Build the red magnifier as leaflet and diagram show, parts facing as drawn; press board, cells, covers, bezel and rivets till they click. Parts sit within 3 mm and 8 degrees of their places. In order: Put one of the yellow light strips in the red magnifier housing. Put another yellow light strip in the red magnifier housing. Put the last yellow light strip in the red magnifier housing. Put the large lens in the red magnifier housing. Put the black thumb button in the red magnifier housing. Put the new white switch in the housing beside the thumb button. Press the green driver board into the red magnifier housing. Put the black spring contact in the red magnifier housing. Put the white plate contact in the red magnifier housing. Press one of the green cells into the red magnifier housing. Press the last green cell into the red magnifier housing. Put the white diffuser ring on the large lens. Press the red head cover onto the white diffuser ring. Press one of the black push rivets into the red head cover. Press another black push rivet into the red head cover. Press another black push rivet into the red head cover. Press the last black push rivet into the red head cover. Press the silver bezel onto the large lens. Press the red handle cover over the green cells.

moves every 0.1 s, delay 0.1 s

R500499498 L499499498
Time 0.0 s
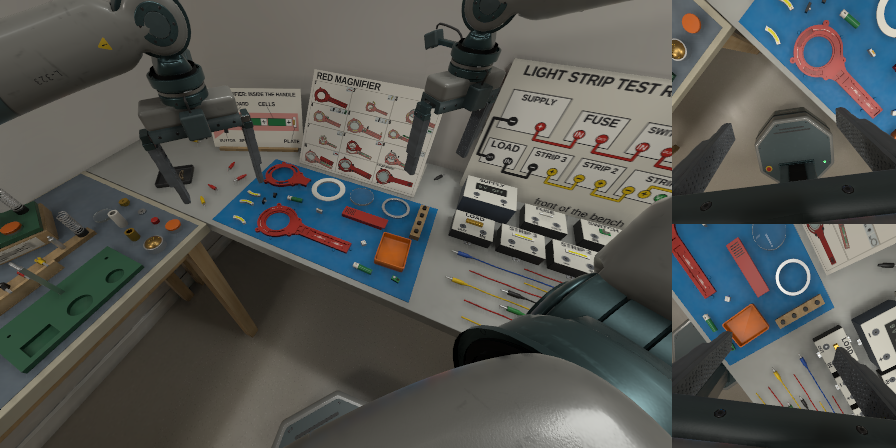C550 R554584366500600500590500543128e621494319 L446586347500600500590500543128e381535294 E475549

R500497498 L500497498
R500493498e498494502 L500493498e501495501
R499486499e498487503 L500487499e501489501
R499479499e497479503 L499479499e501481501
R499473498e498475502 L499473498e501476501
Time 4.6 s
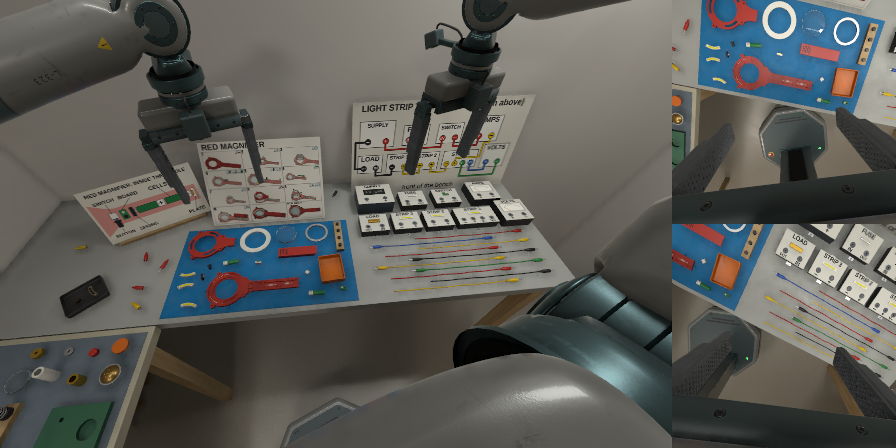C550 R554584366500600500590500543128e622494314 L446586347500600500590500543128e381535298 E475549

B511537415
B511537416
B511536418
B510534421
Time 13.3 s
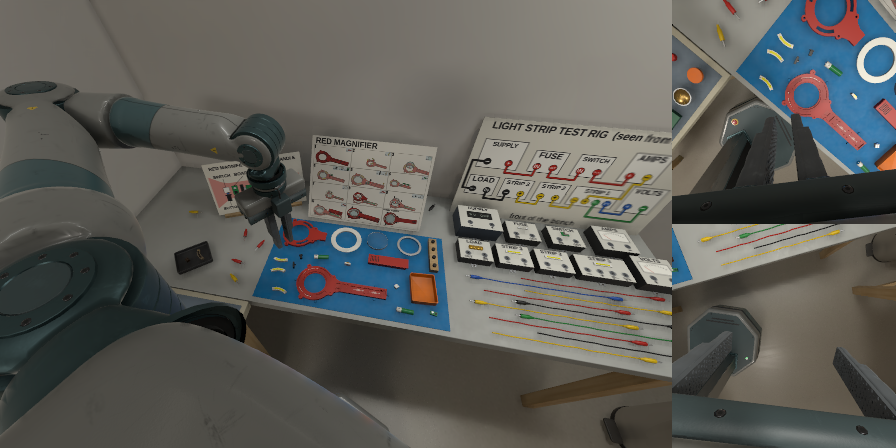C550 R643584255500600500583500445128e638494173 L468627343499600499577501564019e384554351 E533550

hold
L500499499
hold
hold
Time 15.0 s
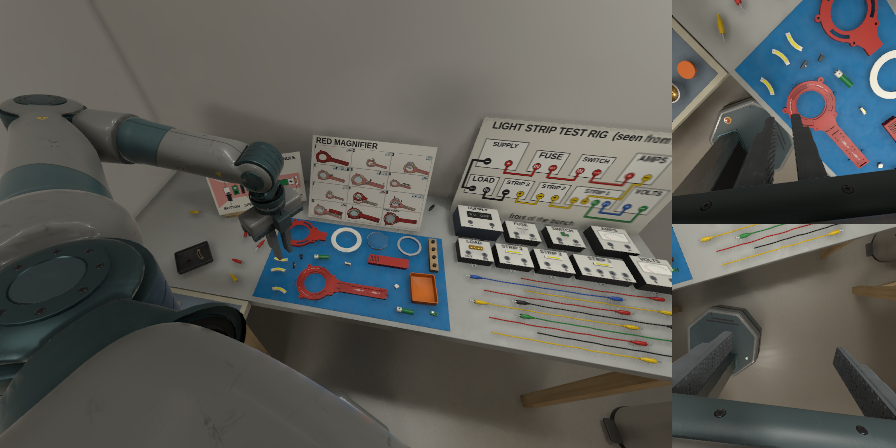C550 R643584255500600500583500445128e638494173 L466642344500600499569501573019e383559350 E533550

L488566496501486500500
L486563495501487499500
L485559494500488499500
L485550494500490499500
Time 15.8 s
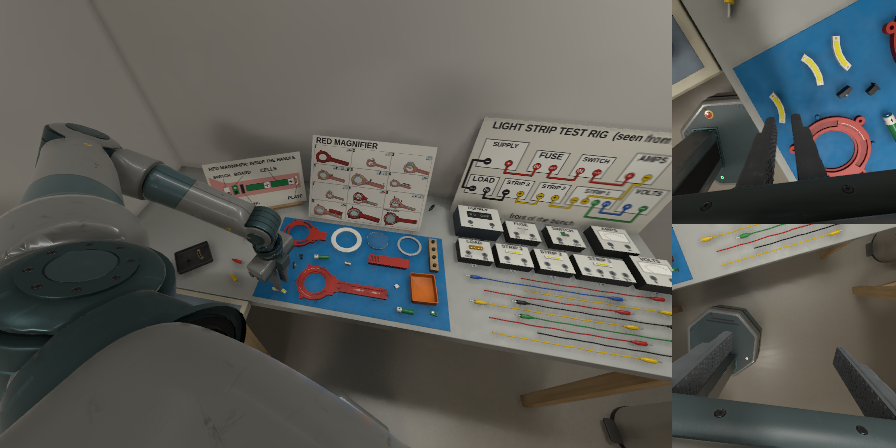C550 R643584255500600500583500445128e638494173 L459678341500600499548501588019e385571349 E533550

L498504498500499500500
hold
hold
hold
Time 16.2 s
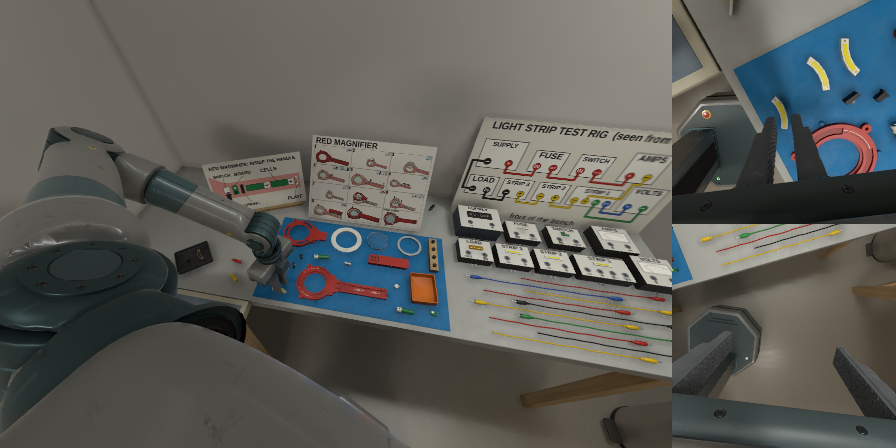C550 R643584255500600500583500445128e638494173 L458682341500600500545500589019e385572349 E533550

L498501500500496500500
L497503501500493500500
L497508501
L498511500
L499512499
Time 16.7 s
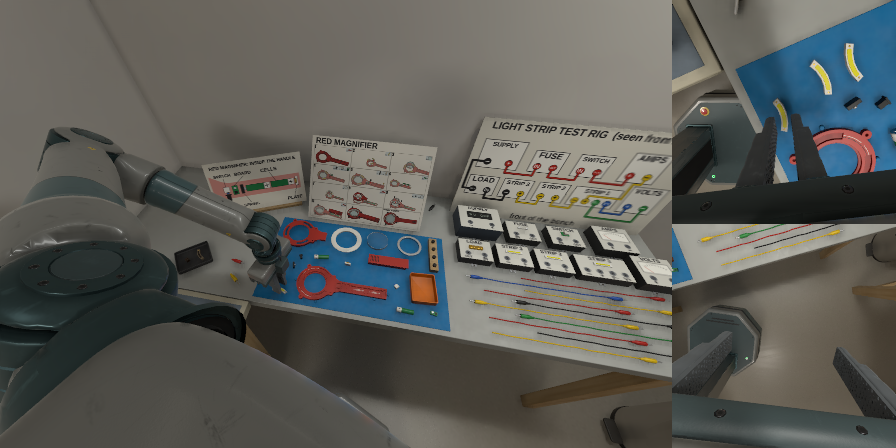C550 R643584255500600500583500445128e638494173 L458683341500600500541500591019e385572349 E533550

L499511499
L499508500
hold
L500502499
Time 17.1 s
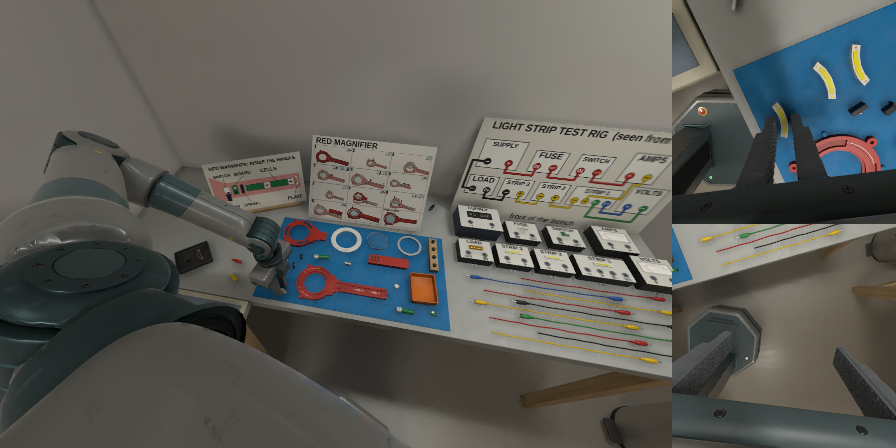C550 R643584255500600500583500445128e638494173 L457687341500600500540501592019e386574349 E533550

hold
hold
L499499499501500500490
hold
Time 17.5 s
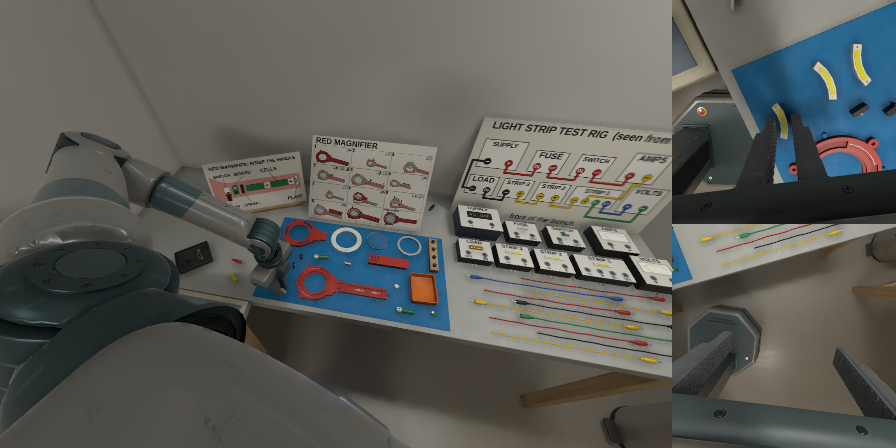C550 R643584255500600500583500445128e638494173 L457688341500600500540500592019e386575349 E533550

hold
L500499499500500499497
hold
hold
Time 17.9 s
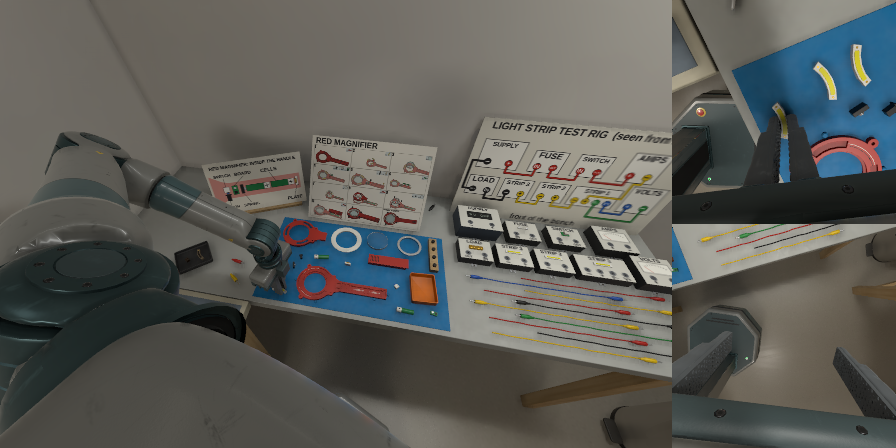C550 R643584255500600500583500445128e638494173 L457688341500600500540500592010e386575349 E533550

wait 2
L499499500
L499495500
L500489500
L504483501500502500500
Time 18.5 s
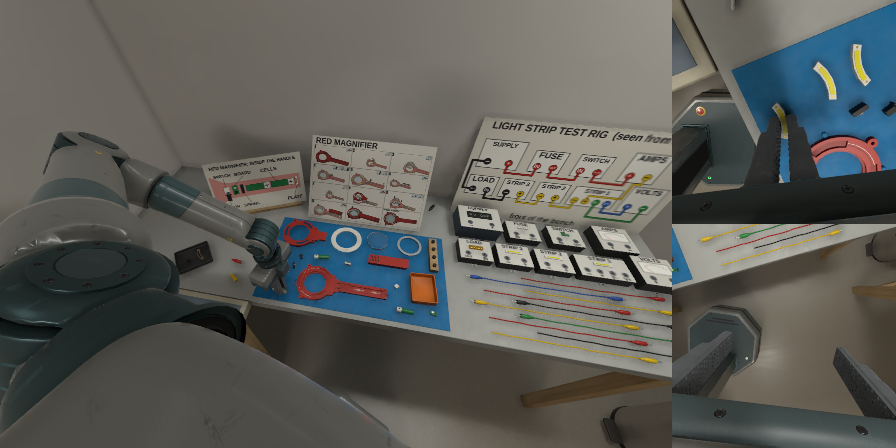C550 R643584255500600500583500445128e638494173 L457687342501600500540500592009e386574349 E533550

L510479503500504500500
L526479510500509500500e519496516
L542483517500514501500e534504525
L558489524500518501500e551508534
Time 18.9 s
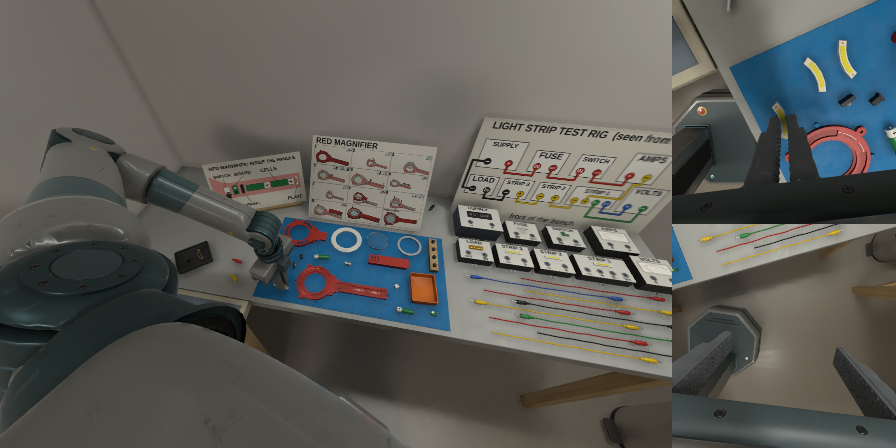C550 R643584255500600500583500445128e638494173 L460682343501600500543500590009e386573350 E533550

L566495527500520501500
L565500527500519500500
L558505523500517500500
L541511516501513499500
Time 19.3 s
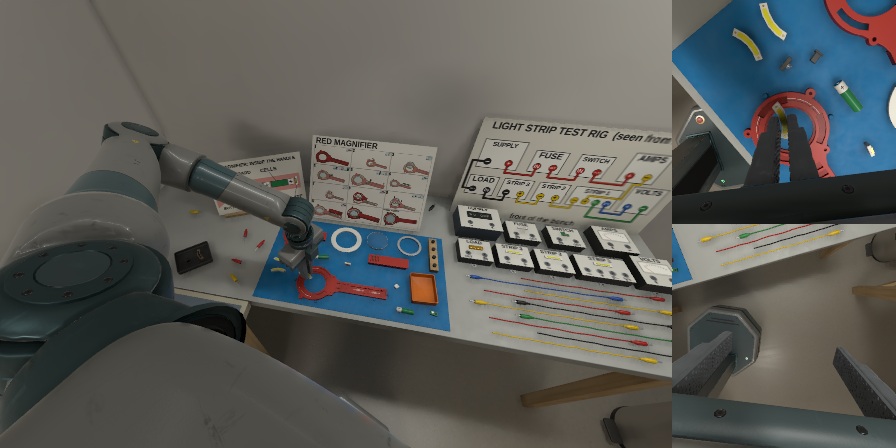C550 R643584255500600500583500445128e638494173 L480679351500600500561500579009e404576360 E533550

L525515510501510499500
L511513505
hold
hold
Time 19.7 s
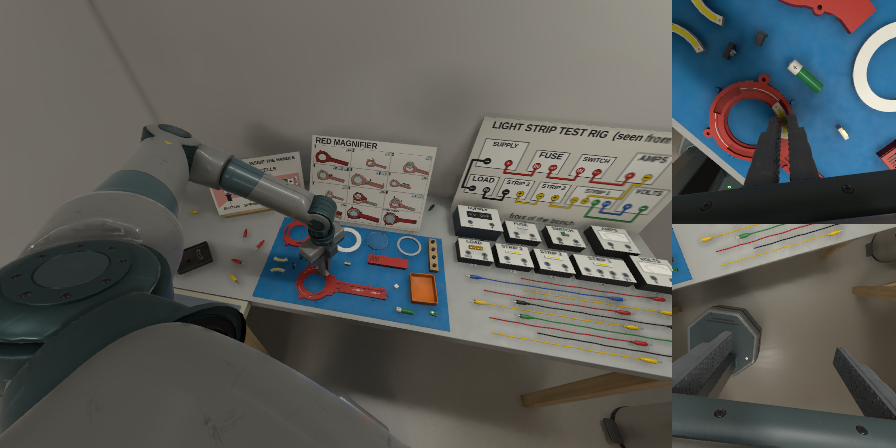C550 R643584255500600500583500445128e638494173 L491684356500600500571500570009e414580364 E533550

hold
hold
L500501499500501500500
L500503499
L499505499
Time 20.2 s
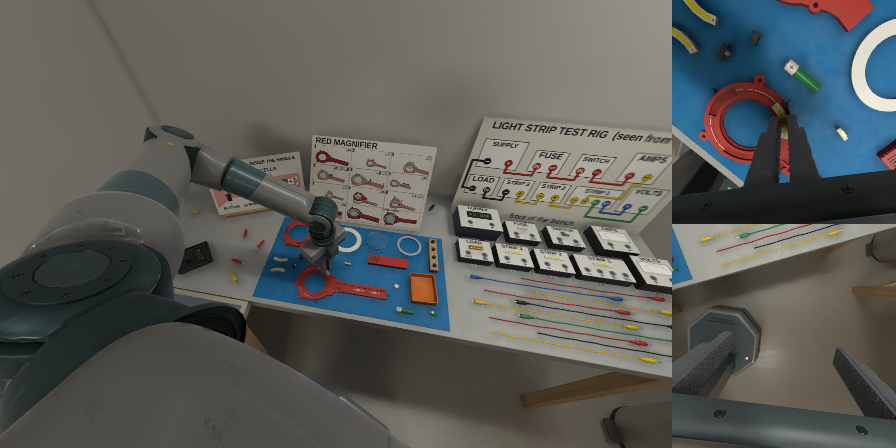C550 R643584255500600500583500445128e638494173 L491684356500600500571500570009e415580364 E533550

L499505499500501500500
L499505499
L499505499
hold
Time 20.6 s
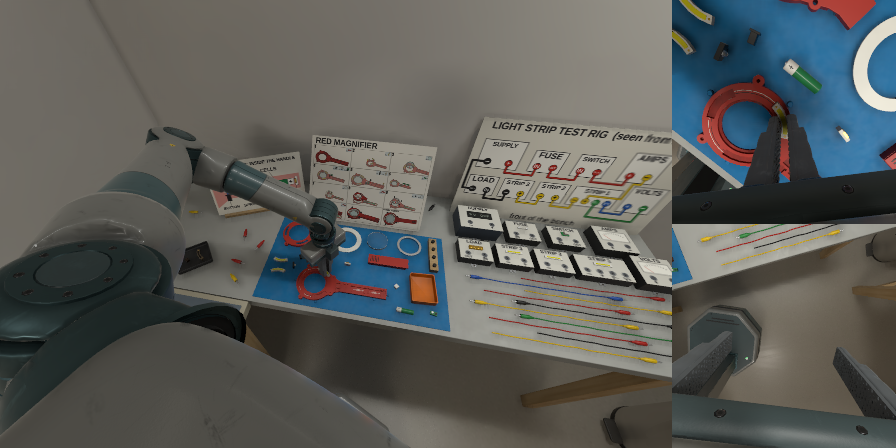C550 R643584255500600500583500445128e638494173 L492686356500600500572500569009e416581364 E533550

hold
hold
hold
L499500499
L499497499
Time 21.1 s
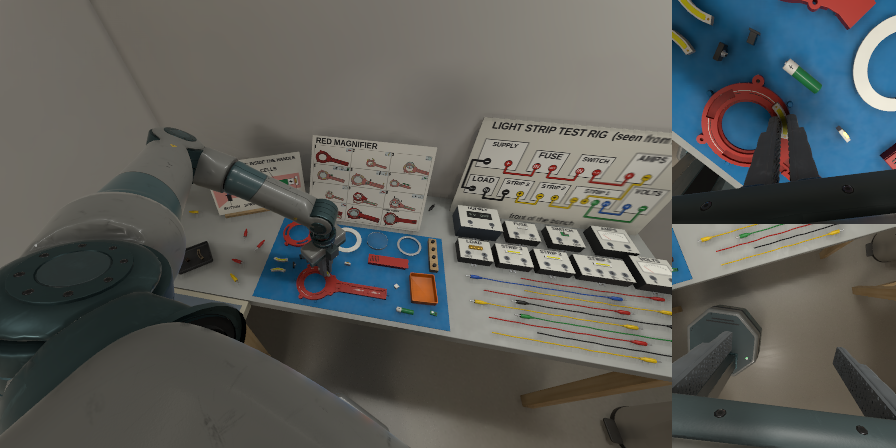C550 R643584255500600500583500445128e638494173 L492686356500600500573500569009e416581365 E533550

L499496499
L499495499
L499497499
L499499499
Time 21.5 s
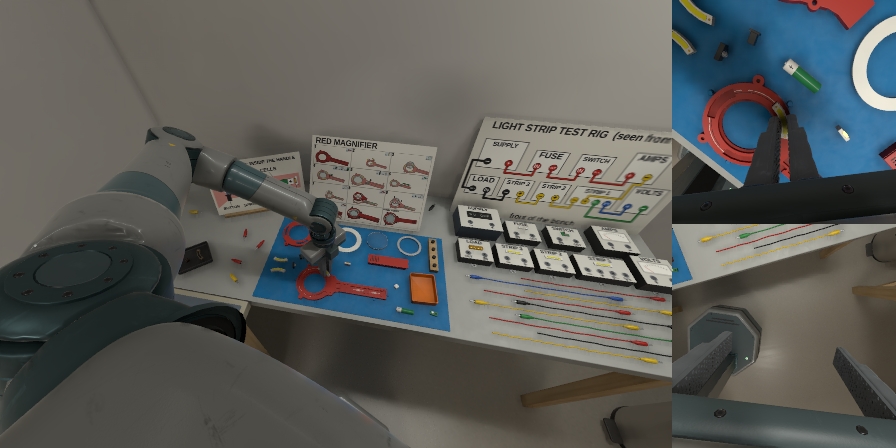C550 R643584255500600500583500445128e638494173 L492685356500600500573500569009e415581364 E533550

L499502499
L499504499
L499505499
L499504499
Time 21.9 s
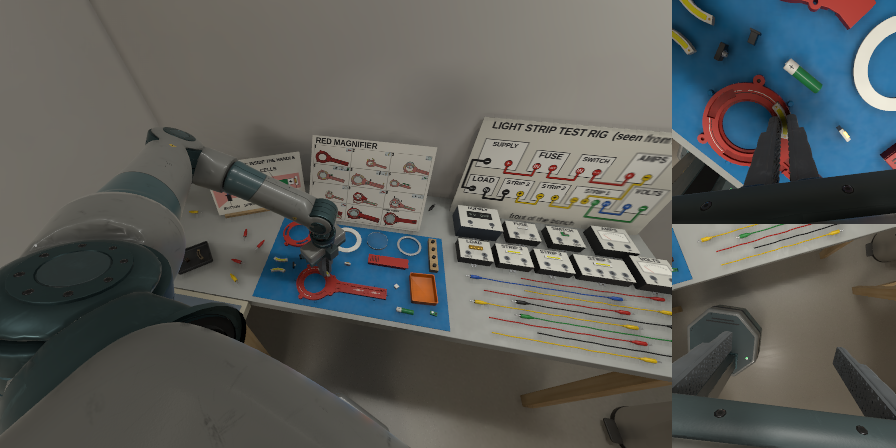C550 R643584255500600500583500445128e638494173 L491686356500600500573500569009e415581364 E533550

hold
L499501499
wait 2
L499500499500500500506
hold
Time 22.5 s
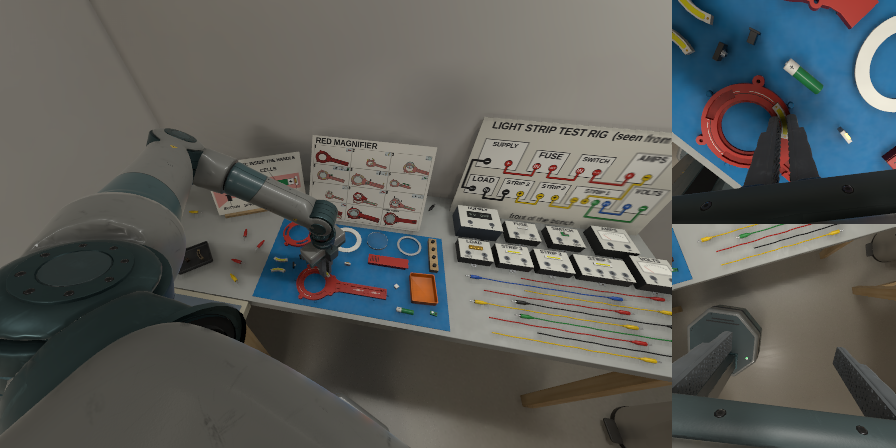C550 R643584255500600500583500445128e638494173 L491687356500600500573500569009e416582364 E533550

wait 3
L499499499
L499496499
L499491499e502492503
L496484501500498500500e496489502
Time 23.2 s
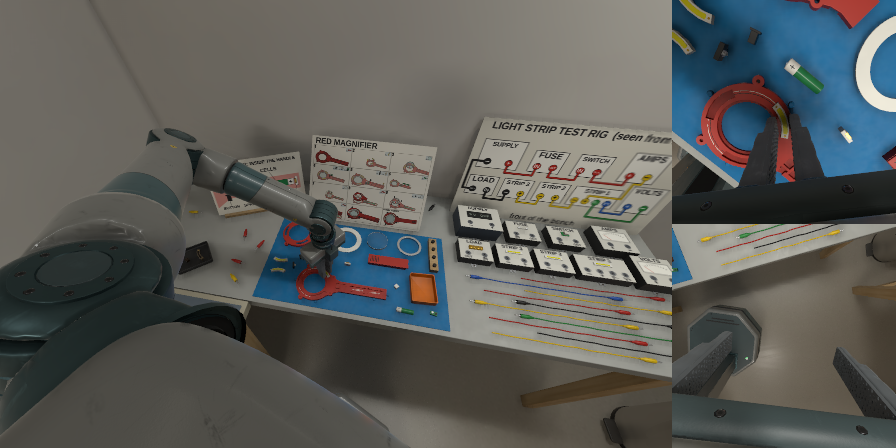C550 R643584255500600500583500445128e638494173 L491687355500600500573500569015e415581364 E533550

L488478504500494500500
L473476509500488500503
L453478514500482500500
L436484519500478500500
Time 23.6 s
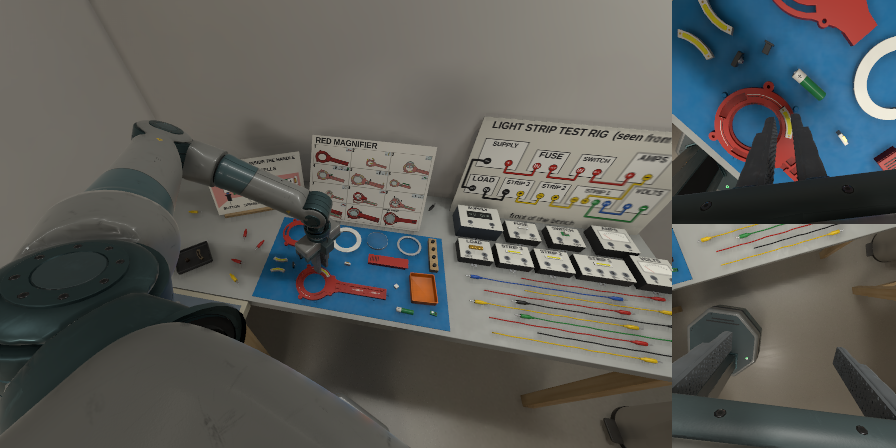C550 R643584255500600500583500445128e638494173 L488681357500600500569500573018e411577364 E533550

L425491522500475500500
L424496523500475500500
L428499521500476500500
L439499518500480500500
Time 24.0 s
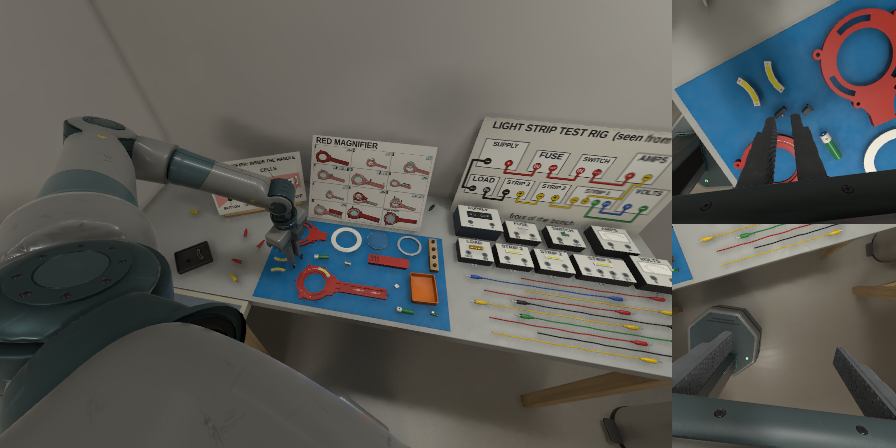C550 R643584255500600500583500445128e638494173 L464677365500600500544500590018e392570354 E533550

L453499514500484500500
L468499509500489500500
hold
hold
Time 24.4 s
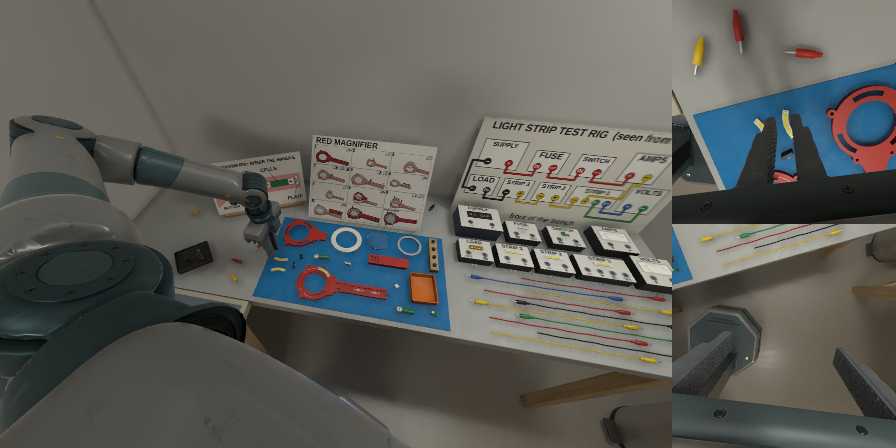C550 R643584255500600500583500445128e638494173 L449677369501600500529500596018e380565346 E533550

L498499500
hold
hold
L509502497501496500500e508502507
L516506496501493501500e515504513
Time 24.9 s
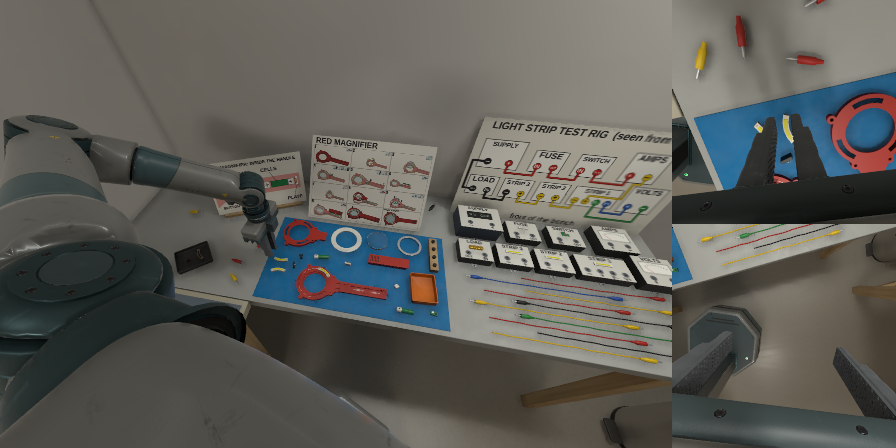C550 R643584255500600500583500445128e638494173 L447677370500600500526500596018e379565345 E533550

L519513495500491500500e519509515
L515518496500491500500
L509519497500494500500
L504517498
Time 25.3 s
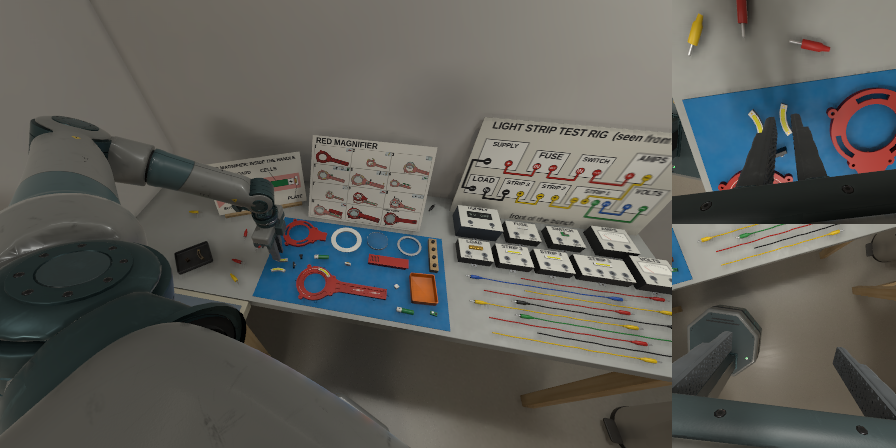C550 R643584255500600500583500445128e638494173 L453682369500600500517500599018e384567349 E533550

L500514498
L499511499
L500508499
hold
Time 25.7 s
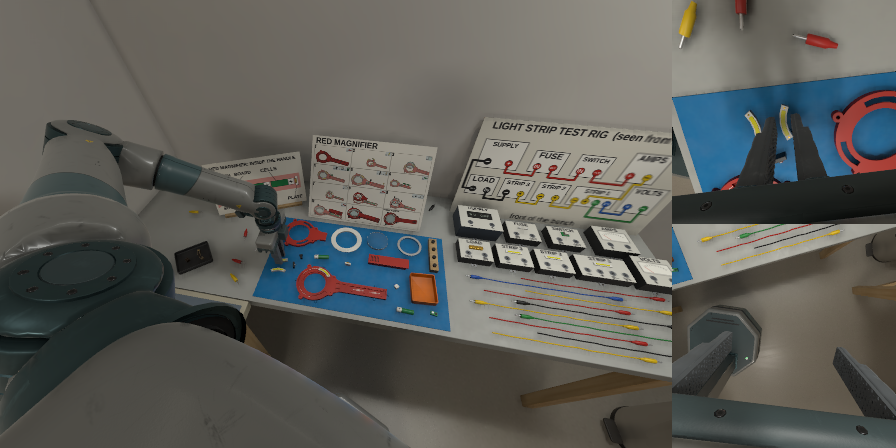C550 R643584255500600500583500445128e638494173 L454686368500600500515500599018e386570350 E533550

hold
hold
hold
L499499499500500500490
hold
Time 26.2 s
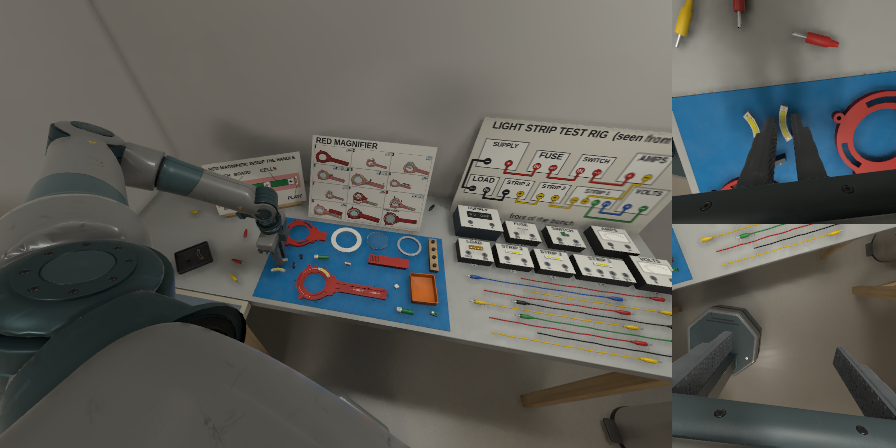C550 R643584255500600500583500445128e638494173 L454687368500600500515500599018e387570351 E533550

hold
L500499499500500500497
hold
hold
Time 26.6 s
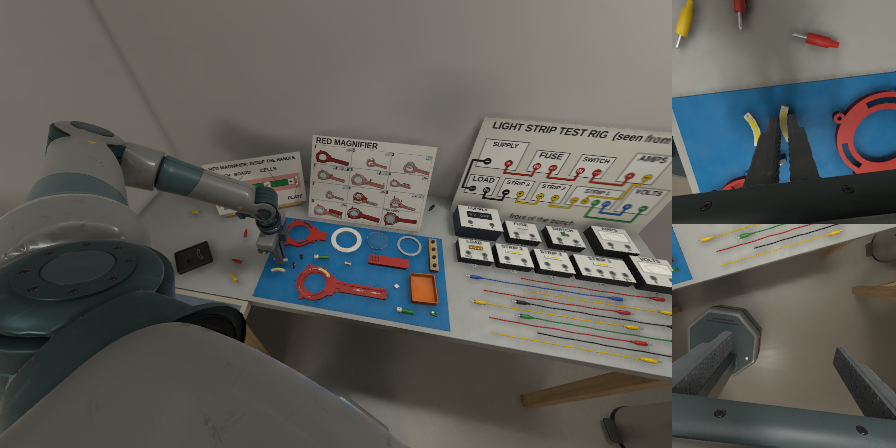C550 R643584255500600500583500445128e638494173 L454687368500600500515500599010e387570351 E533550

hold
L499495499
L500490499
L502483497500498500500
L506479493500496500500
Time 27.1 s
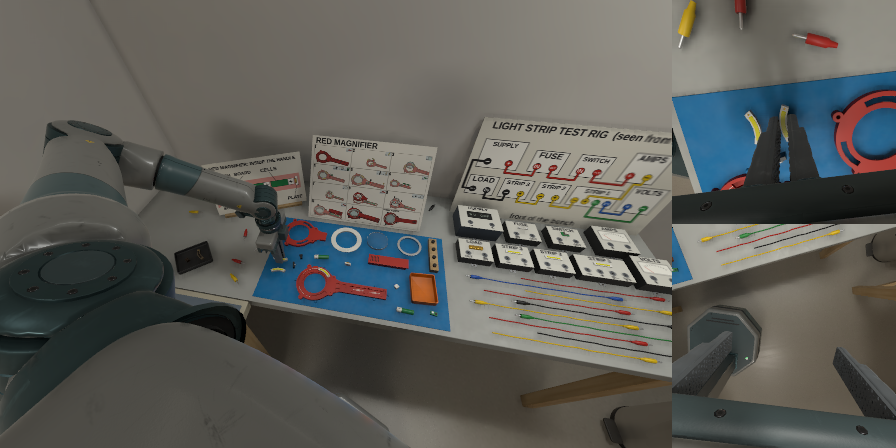C550 R643584255500600500583500445128e638494173 L454686368500600500515500599010e386570350 E533550

L517479483500491500500
L529481472500487500500
L542487460500483500500
L550493452500481500500
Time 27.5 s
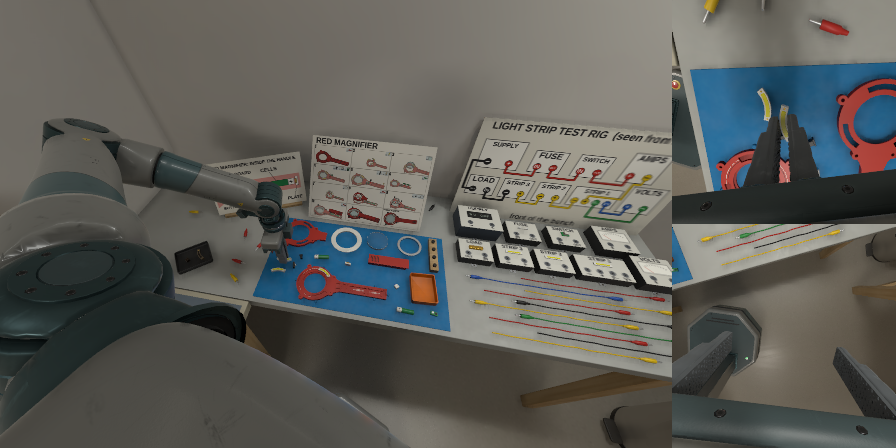C550 R643584255500600500583500445128e638494173 L460679363500600500505500600010e386569351 E533550

L554497449500479500500e542525522
L554499448500479500500e547529522
L549503452500480500500e548531519
L542508458500483500500e545532514
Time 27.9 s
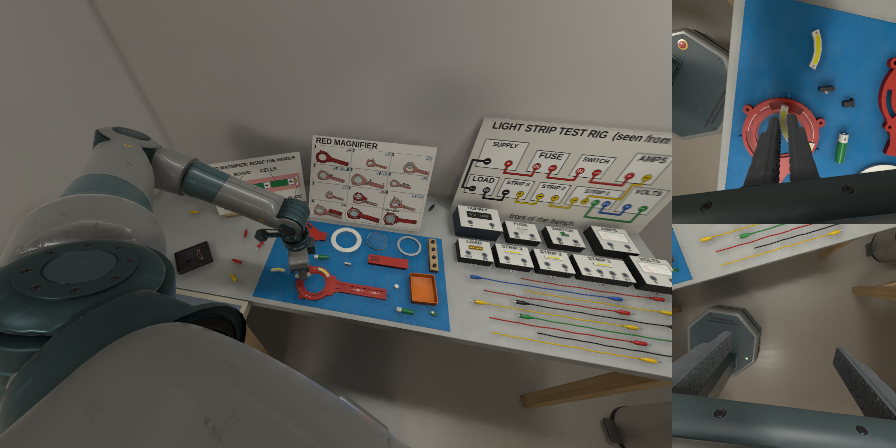C550 R643584255500600500583500445128e638494173 L477679346500600500482500598010e398576357 E533550

L529514469500487500500e534528508
L518516481500491499500e523521503
L508513491
L503507496
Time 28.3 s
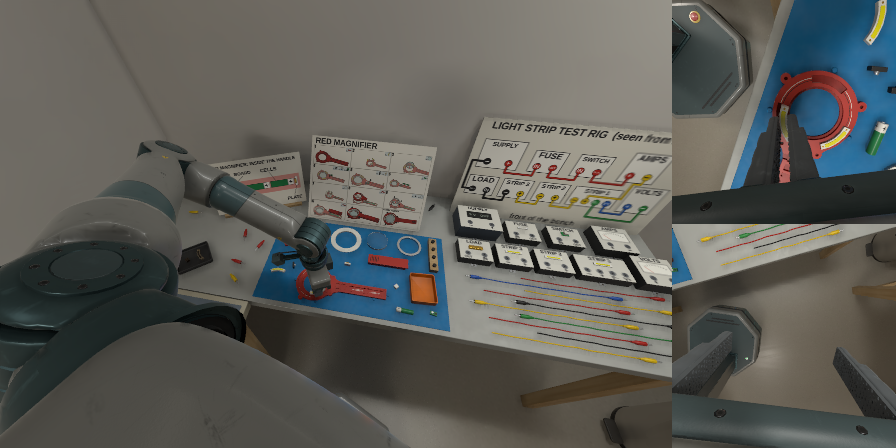C550 R643584255500600500583500445128e638494173 L486683337500600500468500595009e410586360 E533550

hold
hold
hold
L499501499
L498503499500499500500
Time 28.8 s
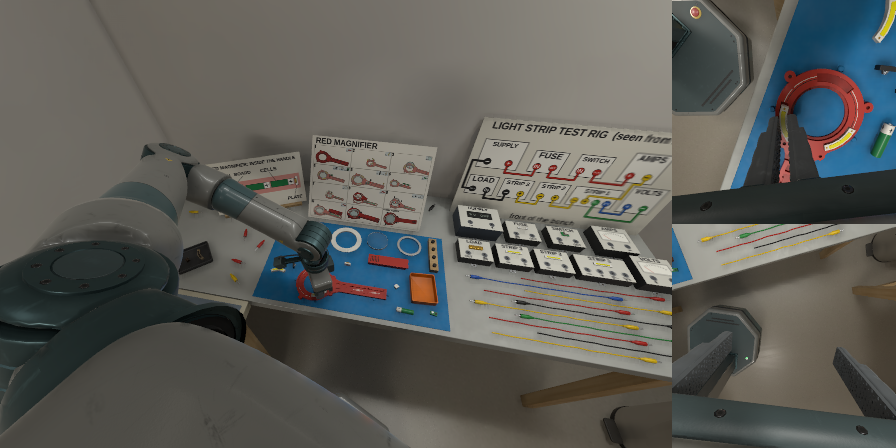C550 R643584255500600500583500445128e638494173 L487684336500600500467500594009e411587360 E533550

L498505499
L499505499
L499505500
L499505500
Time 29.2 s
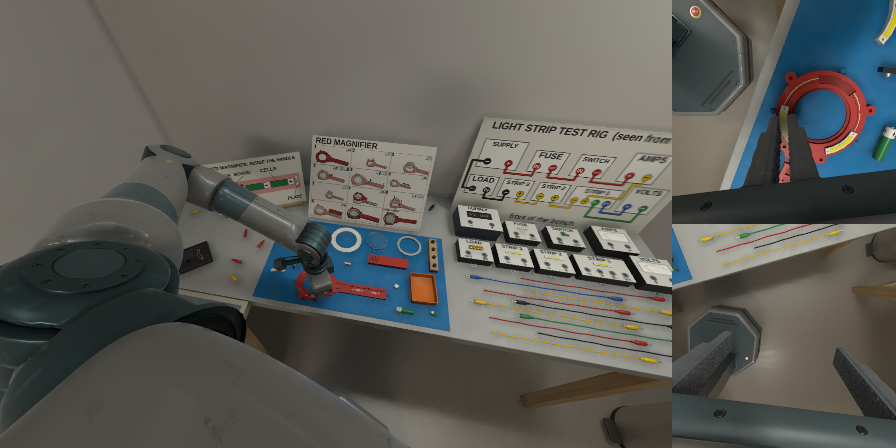C550 R643584255500600500583500445128e638494173 L487686336500600500466500594010e411588360 E533550

hold
hold
hold
L500501499500500500506
hold
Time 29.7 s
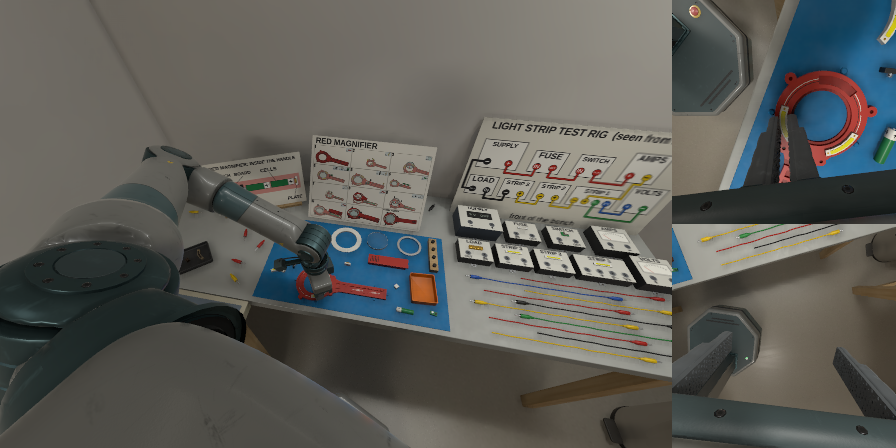C550 R643584255500600500583500445128e638494173 L487687337500600500466500594010e411589360 E533550

hold
L499499499
hold
L499498499
L499495499
L499491500
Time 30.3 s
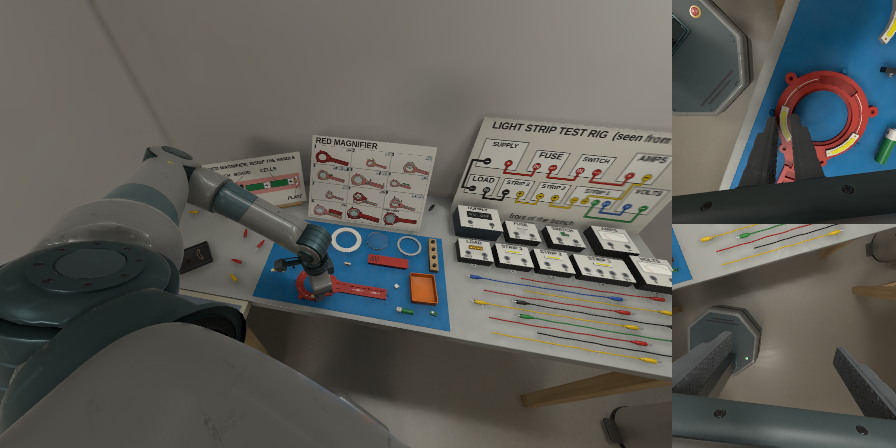C550 R643584255500600500583500445128e638494173 L487687336500600500466500594016e411589360 E533550

L496485502500501500500
L490480506500504500500
L477478514500508500503
L462481524500512500500
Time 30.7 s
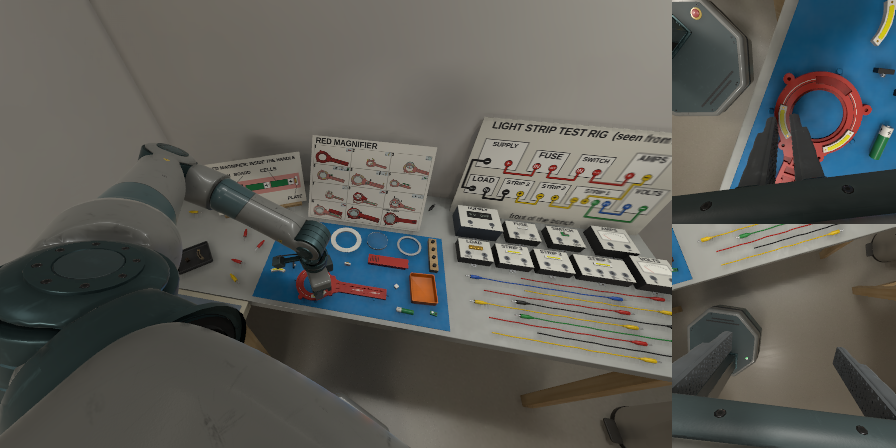C550 R643584255500600500583500445128e638494173 L486683337500600500467500595016e409587360 E533550

L447486534500515500500
L438492540500517500500e446460478
L435497541500517500500
L440501538500516500500
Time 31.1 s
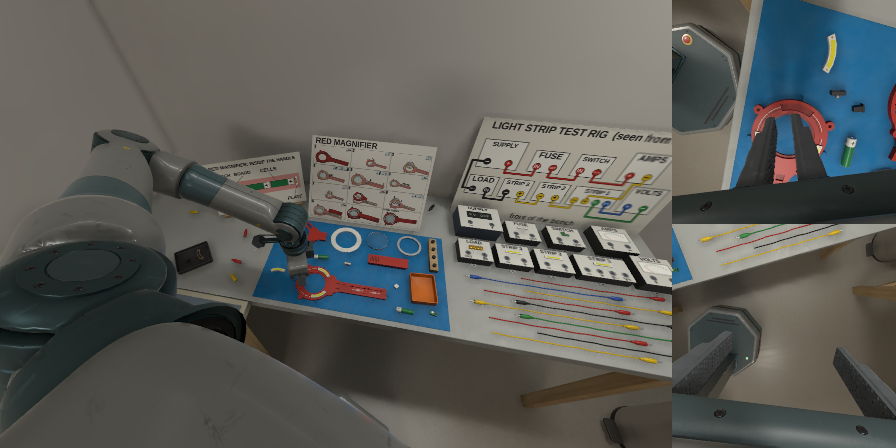C550 R643584255500600500583500445128e638494173 L471678347500600500482500598019e394576355 E533550

L451506531500513500500
L466512521500510500500
L481513512
L491509505
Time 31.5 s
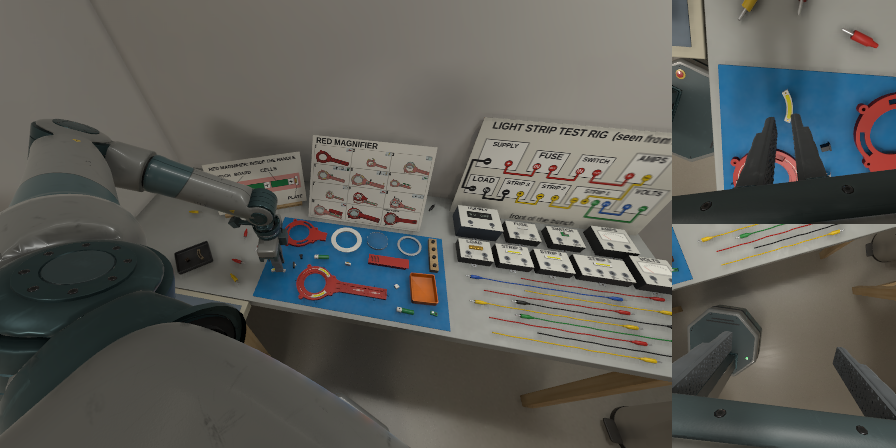C550 R643584255500600500583500445128e638494173 L455680358500600500498500600019e383568348 E533550

L497504501501501500500
hold
hold
L499499499
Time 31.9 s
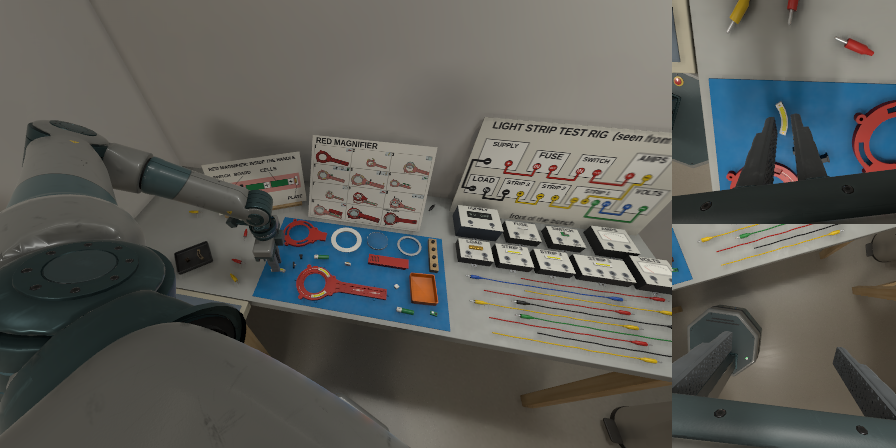C550 R643584255500600500583500445128e638494173 L453682359500600500501500600019e382568347 E533550

L499500499
L500505499500502500500
L500511499500504500500
L500513499
